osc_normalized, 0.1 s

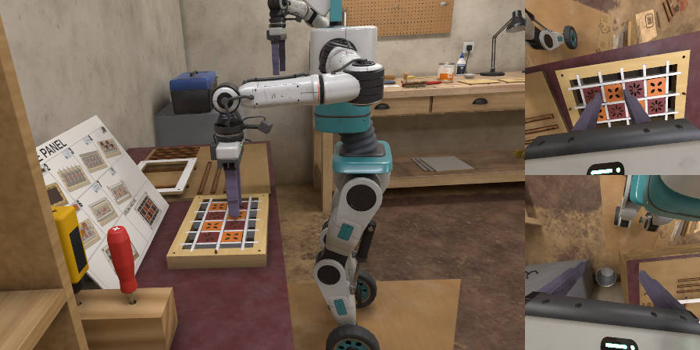R 310 -208 281, 0 0 -100, 0 100 0, 128. L 263 629 53, 0 0 -100, -20 98 0, 52. Base. Camera -19 1447 450, 23 -91 -35, -97 -23 -5

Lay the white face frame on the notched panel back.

[0.000, 0.000, 0.000, 0.000, 0.000, 0.000, -1.00, 0.056, -0.066, 0.100, 0.000, -0.001, -0.085, 0.19, 0.000, 0.000, 0.000]
